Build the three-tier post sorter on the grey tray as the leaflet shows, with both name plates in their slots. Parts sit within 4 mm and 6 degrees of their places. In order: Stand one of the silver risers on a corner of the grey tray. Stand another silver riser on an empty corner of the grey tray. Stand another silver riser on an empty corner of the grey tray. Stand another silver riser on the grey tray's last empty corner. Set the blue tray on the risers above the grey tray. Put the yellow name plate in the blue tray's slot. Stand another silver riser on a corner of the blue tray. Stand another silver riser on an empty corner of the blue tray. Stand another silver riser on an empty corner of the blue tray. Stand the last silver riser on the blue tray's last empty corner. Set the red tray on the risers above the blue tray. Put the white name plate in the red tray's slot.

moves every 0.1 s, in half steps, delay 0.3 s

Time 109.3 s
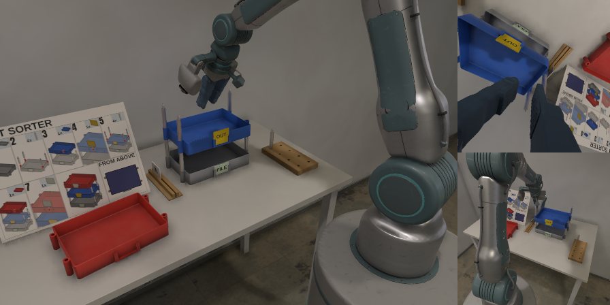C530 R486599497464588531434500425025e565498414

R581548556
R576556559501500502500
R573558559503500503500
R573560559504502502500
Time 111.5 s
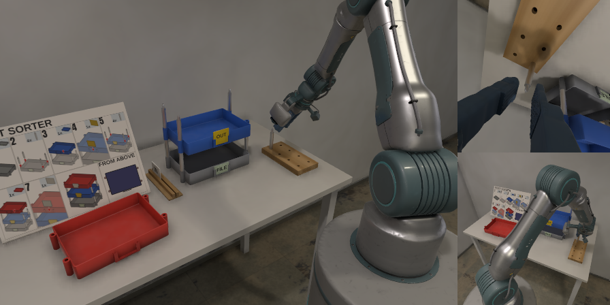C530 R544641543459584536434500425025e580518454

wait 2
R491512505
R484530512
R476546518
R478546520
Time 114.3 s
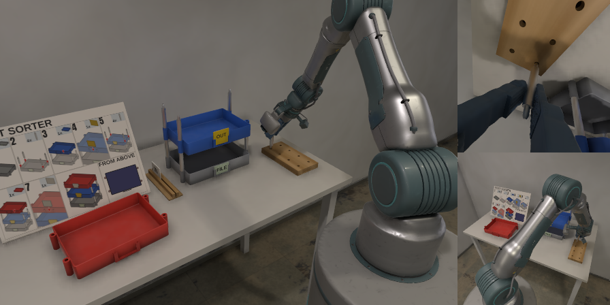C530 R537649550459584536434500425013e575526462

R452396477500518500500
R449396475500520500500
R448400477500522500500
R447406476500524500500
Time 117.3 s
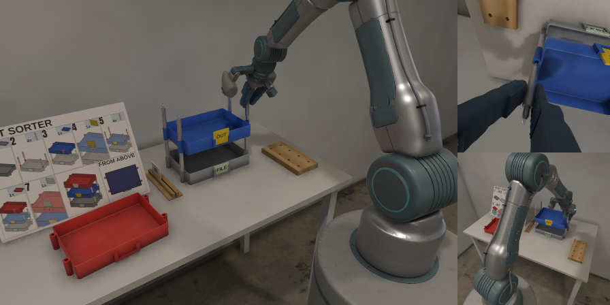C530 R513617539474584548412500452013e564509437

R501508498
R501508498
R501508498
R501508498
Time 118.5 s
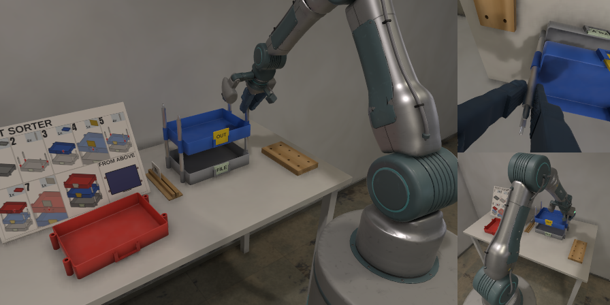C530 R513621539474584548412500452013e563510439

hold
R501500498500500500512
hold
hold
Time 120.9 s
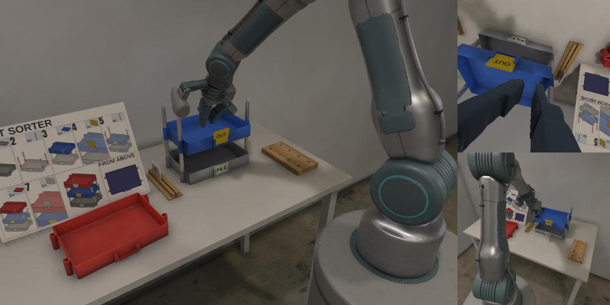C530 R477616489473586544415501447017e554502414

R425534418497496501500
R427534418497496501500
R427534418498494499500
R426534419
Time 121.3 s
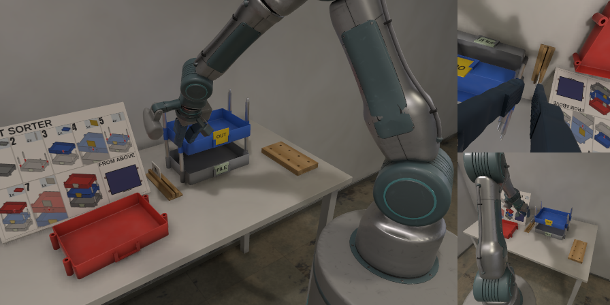C530 R461623472472586542417500445017e543506411

R426536420497496501500
R425534418497496500500
R427534419497496500500
R426534418497496500500
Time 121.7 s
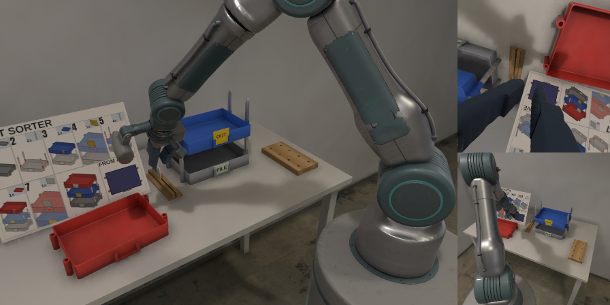C530 R445631456472587540418500442017e531512407

R428534418497496500500
R426534419497494500500
R426534418
R426534419497496500500
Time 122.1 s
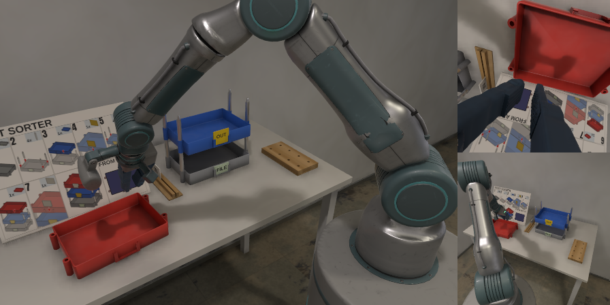C530 R430639439472588538420500441017e519520400

R426534419498496499500
R429534422498496499500
R431532423499494502500
R441526433
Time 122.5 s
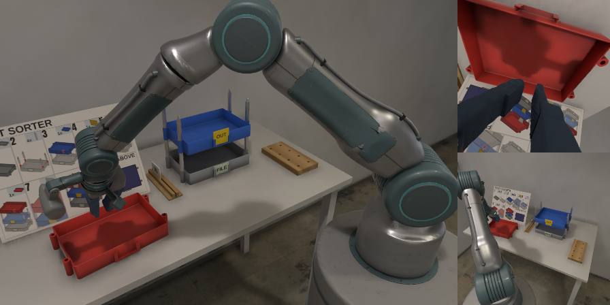C530 R414646423472589536421500439017e508532393

R458518450499498502500
R476510470
R487502487499498502500
hold
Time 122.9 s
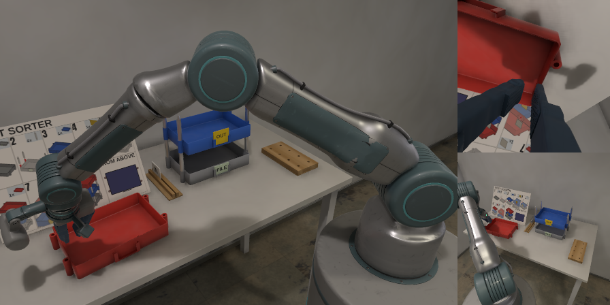C530 R402653409472589535422500437017e500543387

hold
hold
hold
R498518506
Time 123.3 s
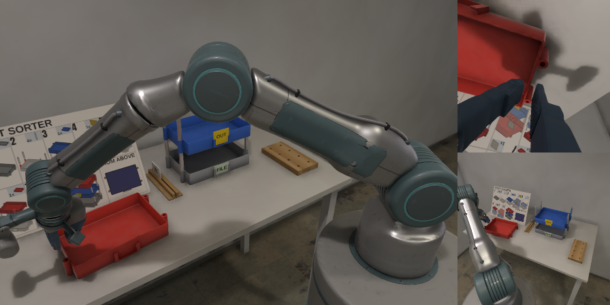C530 R400653407471589535423500436017e499545386

R490540515
R486556520
R486552520
R494538516
R500524516
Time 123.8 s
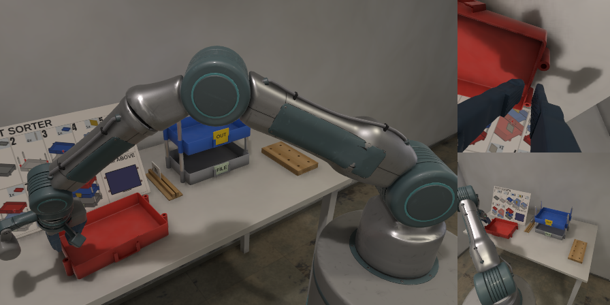C530 R398659409471589535423500436017e496551387

R502508507
R503502503
hold
R503496500500500500483
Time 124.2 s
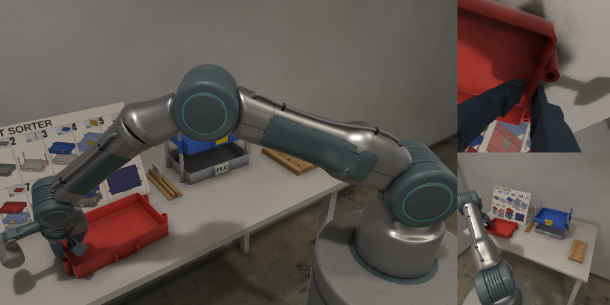C530 R396667413471589535423500436017e494556389

hold
hold
hold
hold
hold
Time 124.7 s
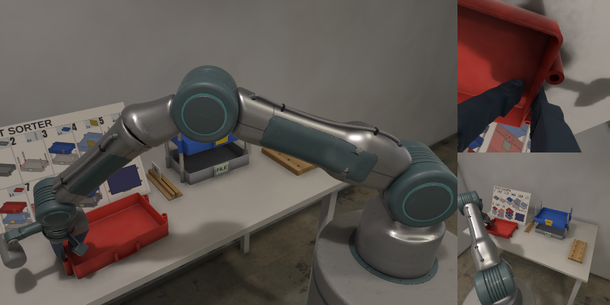C530 R396667413471589534423500436004e494556389

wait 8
R506494499
hold
hold
hold
hold
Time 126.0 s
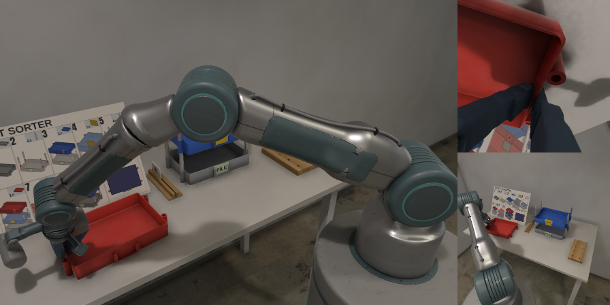C530 R397667413471589534423499436002e494555389

R503474500
R507450504
R524424515
R541410526503500497500
R556406538
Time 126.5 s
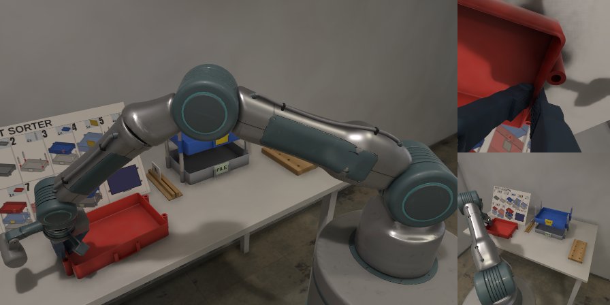C530 R397665413470589534423499436002e496552389

R566408546503502497500
R569412549
R568410550503504497500
R568410550
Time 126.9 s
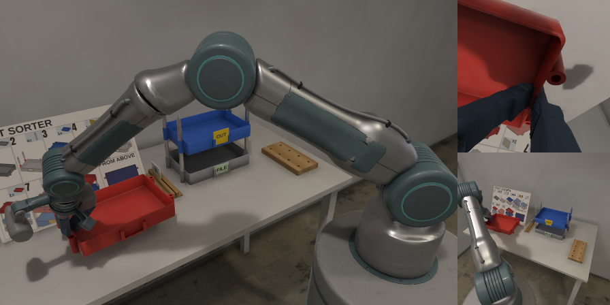C530 R405648419470589534423499436002e505535393

R570410551
R571412549
R571412549
R570412550502504497500
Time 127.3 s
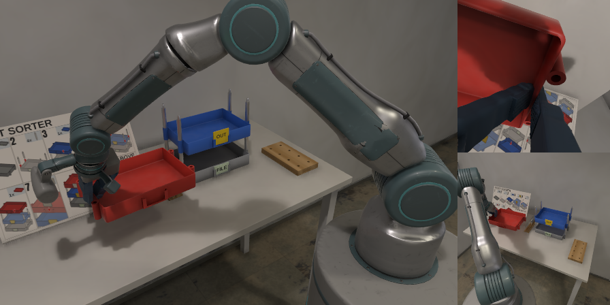C530 R419630430471589535422499437002e519520397

R569412552
R566418559
R563424569501502498500
R558436583
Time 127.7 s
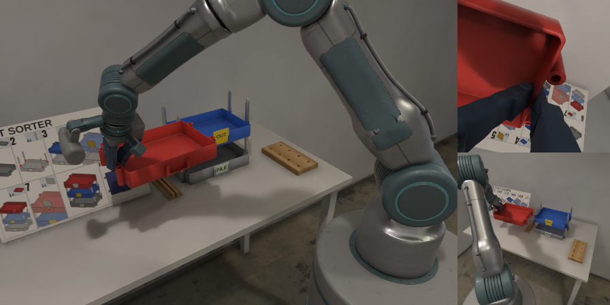C530 R433613440471589535421499438002e535508400

R549444593502504497500
R540460603502504497500
R533472610
R525484614501502498500
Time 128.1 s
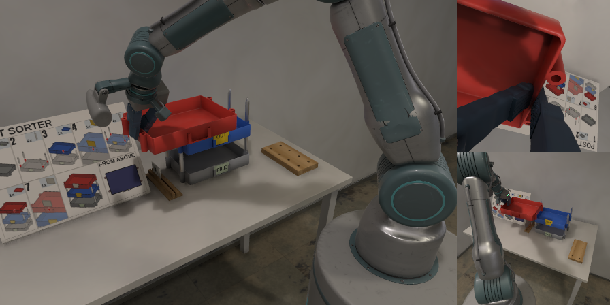C530 R445599455471589535421499439002e545503404

R521490615
R517494615504504498500
R516496616504504498500
R517498613
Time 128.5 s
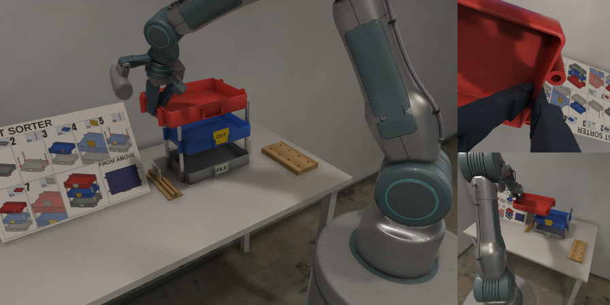C530 R450595478472589535420499440002e545505413

R518502609501504498500
R514508586
R511514561
R506522531
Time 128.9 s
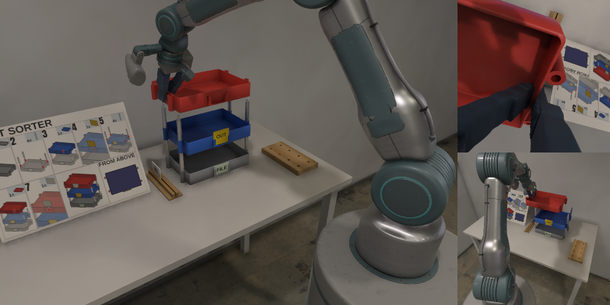C530 R453595502473589536419499441002e542511425

R503522509
R504516498
R504504498
hold
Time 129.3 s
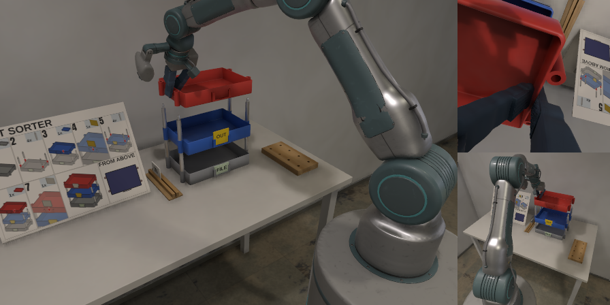C530 R454600514473589536418499443002e540515430

R504496498502500497500
hold
hold
hold
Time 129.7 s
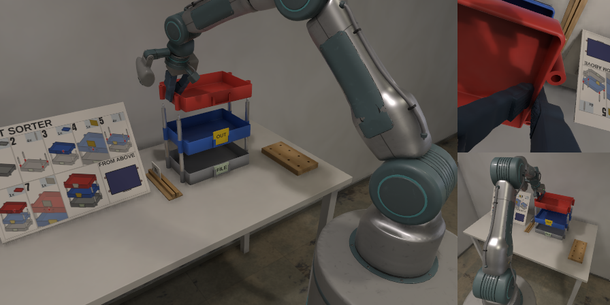C530 R454602514474589536418499443002e540515430

hold
R504498498
R504502498
R504506498504500498500
R504506498
R502504497
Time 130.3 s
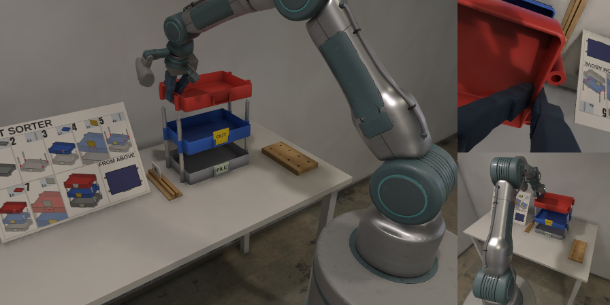C530 R454602514474589537418500443002e539516430

R502502497
R502504497
R503506500
R503506500
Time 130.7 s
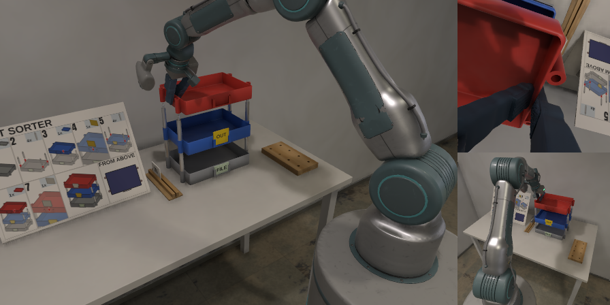C530 R454604513474589538418501443002e539516430

R504506498
R504506498
R504508498
R504508498
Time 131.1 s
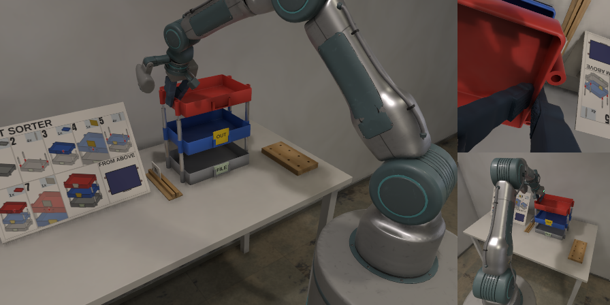C530 R454606514474589538418501443002e539516430

R504506498
R504506498
R503506500
hold
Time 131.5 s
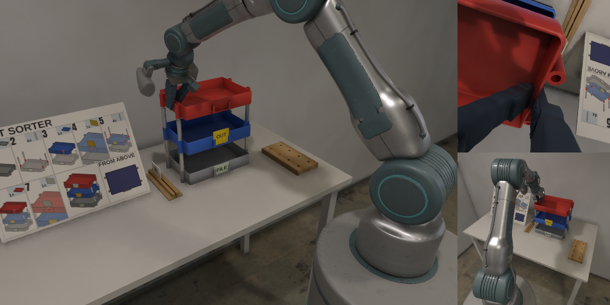C530 R454609513474589538418501443002e538517431

R504496498
hold
hold
R503496500
